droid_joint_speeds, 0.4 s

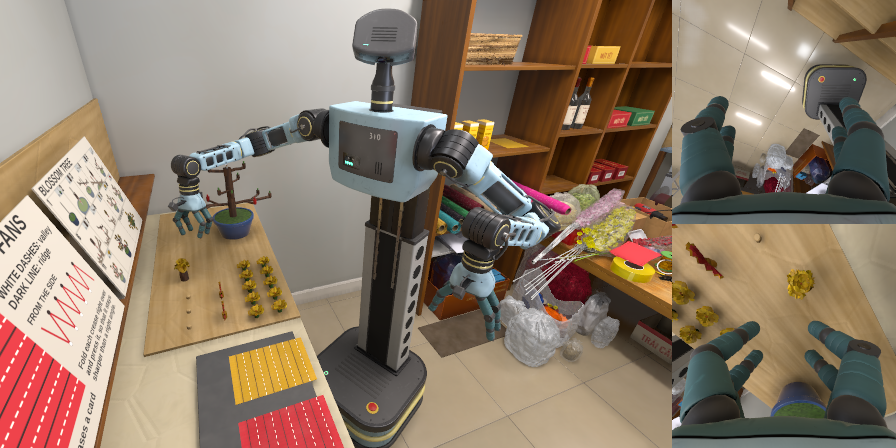R joints 2 69 -5 96 71 -84 75, 425 -464 174, 8 5 -100, 39 -92 -2, 49, tips 19 -33 131, 19 33 131, -19 32 131, -19 -33 131. L joints -38 43 40 139 59 -110 102, 260 397 216, 0 0 -100, 0 -100 0, 112, tips 19 66 131, 19 -66 131, -19 -66 131, -19 66 131. Torso joints 780. Base. Camera 897 557 751, -68 -57 -47, -65 76 2

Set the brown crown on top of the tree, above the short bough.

[0.94, -0.63, -0.66, -0.97, -0.51, -0.11, -0.59, 0.56, 0.000, 0.000, 0.000, 0.000, 0.000, 0.000, 0.000, 0.000, 0.000, 0.000, 0.000, 0.000, 0.00, 0.00, 0.00, 0.00, 0.00, 0.00, 0.00, 0.00, 0.000, 0.000, 0.000, 0.000, 0.000, 0.000, 0.000, 0.000, 0.000, 0.000, 0.000, 0.000, 0.000, 0.000, 0.000, 0.000]
